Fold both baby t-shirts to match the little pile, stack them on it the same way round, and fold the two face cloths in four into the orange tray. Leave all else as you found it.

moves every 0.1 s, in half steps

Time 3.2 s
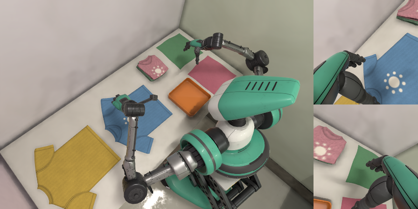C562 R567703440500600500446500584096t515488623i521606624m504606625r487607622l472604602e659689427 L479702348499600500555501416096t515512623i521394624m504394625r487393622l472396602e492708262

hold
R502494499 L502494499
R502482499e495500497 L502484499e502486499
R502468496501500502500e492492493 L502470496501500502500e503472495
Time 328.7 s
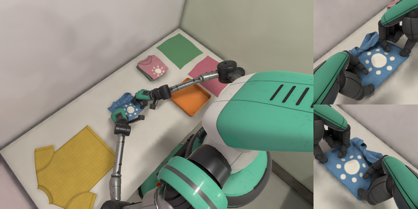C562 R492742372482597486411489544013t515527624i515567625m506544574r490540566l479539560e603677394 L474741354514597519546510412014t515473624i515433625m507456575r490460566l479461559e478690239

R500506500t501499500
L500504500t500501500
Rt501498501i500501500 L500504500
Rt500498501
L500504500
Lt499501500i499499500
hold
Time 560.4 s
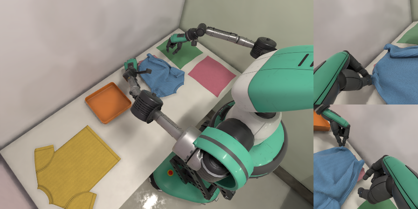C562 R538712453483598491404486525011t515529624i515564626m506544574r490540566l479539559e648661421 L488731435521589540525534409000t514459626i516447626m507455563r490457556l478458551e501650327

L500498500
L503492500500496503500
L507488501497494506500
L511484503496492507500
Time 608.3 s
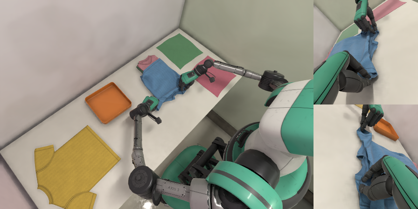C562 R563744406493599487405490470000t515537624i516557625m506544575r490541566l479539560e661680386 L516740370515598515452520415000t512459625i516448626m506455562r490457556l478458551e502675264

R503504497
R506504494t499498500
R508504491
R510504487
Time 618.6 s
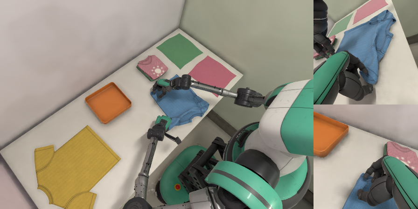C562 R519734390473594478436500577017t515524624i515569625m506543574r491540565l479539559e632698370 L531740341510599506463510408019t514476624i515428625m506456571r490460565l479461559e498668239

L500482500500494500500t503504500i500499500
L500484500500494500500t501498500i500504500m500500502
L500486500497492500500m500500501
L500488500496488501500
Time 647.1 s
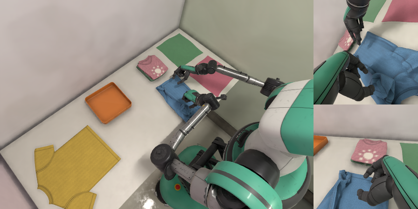C562 R549728413452579463438500579017t515525624i515570626m506543574r490540566l479539560e666686379 L562724373488599496535500406017t515476625i515431625m506457574r490459566l479461560e522686287

R537478519507492490500 L483476495503498491500
R537478516510492490500 L482476496503500491500
R540478516510490490500 L480478495503500491500
R541480515507490490500 L477480492503500491500
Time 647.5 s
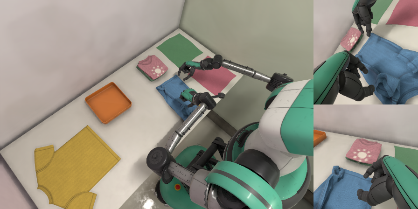C562 R557724417460585465433499575017t515525624i515570626m506543574r490540566l479539560e671680382 L559719371494600498535500406017t515476625i515431625m506457574r490459566l479461560e518684283

R541480515507490490500 L476482491503500491500
R541482512508490491500 L473482491503500491500
R544482512508490491500 L472482492503500491500
R544482512508492491500 L469482489503500491500
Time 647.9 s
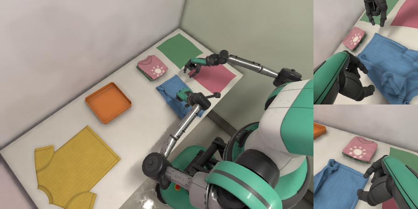C562 R566720420467589468429499570017t515525624i515570626m506543574r490540566l479539560e676673383 L554715370500600500535500406017t515476625i515431625m506457574r490459566l479461560e514684278

R545484510508492489500 L469484489504500490500
R544486509507490490500 L467486488503500491500
R543488508508492491500 L467488491503500491500
R537490508507492493500 L470490491501500493500
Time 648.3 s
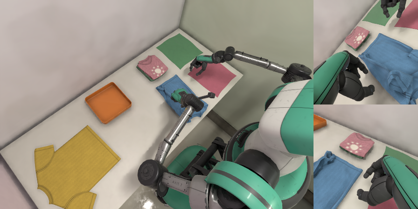C562 R576718422475593472425499566017t515525624i515570626m506543574r490540566l479539560e682664384 L547713367506600503535500406017t515476625i515431625m506457574r490459566l479461560e510683272

R531492505506494494500 L476494491501500493500
R521494504504496496500 L481494493
R511496503
hold
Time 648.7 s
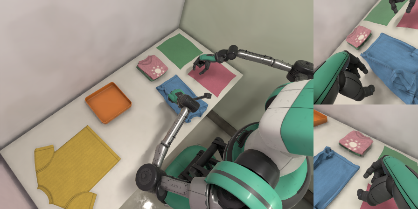C562 R579717423478594474423499564017t515525624i515570626m506543574r490540566l479539560e685659384 L544712366509600503535500406017t515476625i515431625m506457574r490459566l479461560e508682268

hold
hold
R496502501497500500500i500498500 L507502504t500499500
R490506502496502501500t500505499i501494499m500500499r500500499l500500499 L517504508500498500500t500494499i500505499l500500499
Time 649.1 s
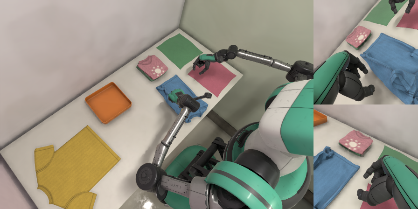C562 R579717423478594473423500564017t515525624i515569626m506543574r490540566l479539560e684660384 L545712367509600503535500406017t515476625i515431625m506457574r490459566l479461560e509683269

R485510505496504504500t500501500i500499500m500501500r500500501l500499500 L527506515499498501500t500497500i500502500l500499500e513500527
R480512506494506506500 L534506519500496503500t500495499i500504499e516502532
R479514507493506507500r500500501 L539508521500496503500t501491498i501508498m500500498r500500497l500499498
R476518508493506507500m500500501l501500500 L541512520500496503500t500501500i499500500m500500501r499500500l501500500
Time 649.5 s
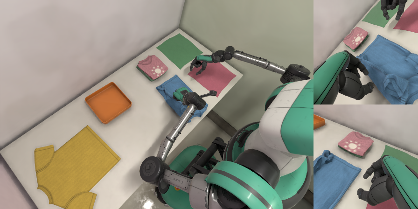C562 R575720424473591470425500567016t515526624i515568626m506544574r490540567l478538560e681666384 L552714371507600503537500407006t516468623i516437624m506457573r490459565l478460558e512683275

R476516508493508507500 L543512522499496504500i499498501r500500501l500501501
R476518508493508507500 L543516522l500500501
R477518506492508509500 L541518520500498503500l500500501
R479520507492508509500 L540518519500496503500
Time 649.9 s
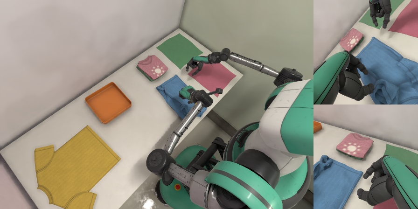C562 R569724426466588466429500571016t515526624i515569626m506544574r490540567l479539560e677672384 L560717375505600502539500408013t515473624i515433625m506457574r490459566l479461560e518685282

R479518507493508507500 L540518519500496503500
R479520507493506507500 L540518519500496503500
R477520506493506507500 L540520519499496504500
R477520506494508509500 L541522518e530500529
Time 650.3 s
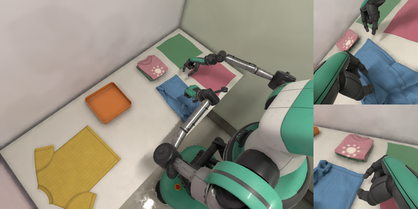C562 R565728427461584463432501574016t515526624i515569626m506544574r490540567l479539560e672677383 L568721380503600501542500409013t515473624i515433625m506457574r490459566l479461560e525687288

R477520506494508509500 L543524516499498501500
R480520506494506509500 L541526518500498503500
R480520506494506509500 L541530518500498503500e532496528
R482522507496506507500 L538532515500498503500e523486531
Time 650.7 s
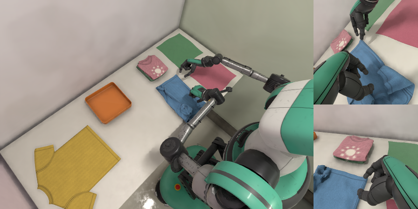C562 R560732428454580461436500577016t515526624i515569626m506544574r490540567l479539560e668682381 L577727384501600500543500410013t515473624i515433625m506457574r490459566l479461560e532687294

R485526505494508506500 L531532514500498503500e522490524
R486528503494506506500 L526534511e524500515
R490530502497504506500 L519536507500498500500
R494530500499502504500 L510534504
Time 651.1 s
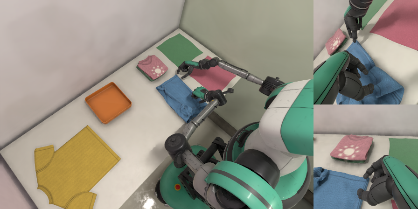C562 R557738429450577460438500579016t515526624i515569626m506544574r490540567l479539560e664686380 L581735386500600500545500411013t515473624i515433625m506457574r490459566l479461560e536686298

R497528500 L504530501
R499522501 L501524501
R499512499 L501514499
hold
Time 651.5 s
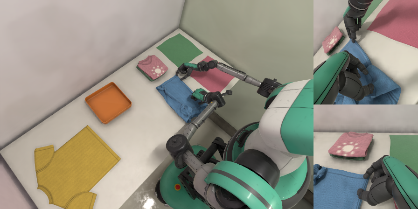C562 R557741429449576460439500579016t515526624i515569626m506544574r490540567l479539560e662688379 L582739386500600500545500411013t515473624i515433625m506457574r490459566l479461560e538687298

hold
hold
R501502501 L500502500
R501506501 L500506500
R501506501 L500508500
